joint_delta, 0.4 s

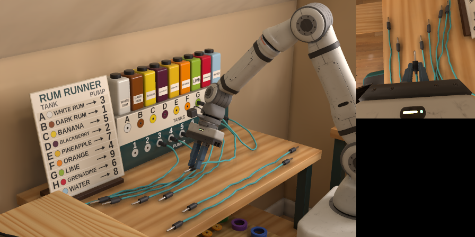R joints -8 21 117 44 43 -109, 521 169 93, 5 49 -87, 99 -12 -1, 15. Torso joints 389. Base. Camera -349 1429 799, 56 -76 -34, -80 -59 -1

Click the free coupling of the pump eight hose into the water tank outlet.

R626440499473494637485 B500500500
